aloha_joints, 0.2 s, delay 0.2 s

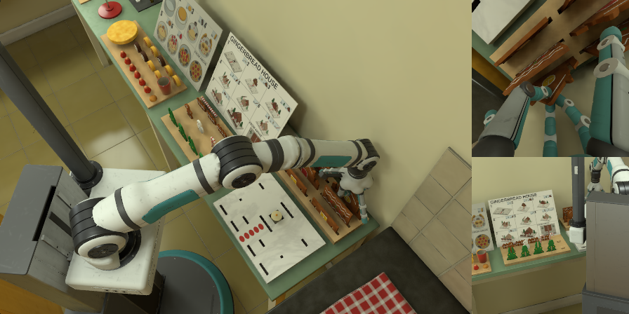R joints -25 70 53 1 53 -14, 715 306 125, 5 3 -100, 79 61 6, 5, tips 0 -10 144, 106 -35 135, 7 9 144, -7 9 144, -105 -34 136. Torso joints 865. Base. Camera 463 -302 1370, -9 50 -86, 99 9 -6
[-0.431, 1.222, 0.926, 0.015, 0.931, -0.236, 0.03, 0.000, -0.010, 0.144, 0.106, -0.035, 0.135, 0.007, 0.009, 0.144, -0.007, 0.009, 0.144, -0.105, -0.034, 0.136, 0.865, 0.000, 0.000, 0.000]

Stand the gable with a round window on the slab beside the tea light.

[-0.431, 1.170, 0.951, 0.015, 0.957, -0.236, 0.00, 0.000, -0.002, 0.139, 0.096, -0.031, 0.142, 0.002, 0.003, 0.140, -0.002, 0.003, 0.140, -0.101, -0.033, 0.139, 0.866, 0.000, 0.000, 0.000]
